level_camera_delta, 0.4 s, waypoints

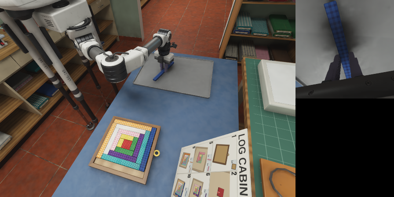R 53 608 746, 0 100 0, 78 0 -63, 20. Base. Camera 638, -7 77 64, 100 9 0

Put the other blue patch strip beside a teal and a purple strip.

R480448450500515500480
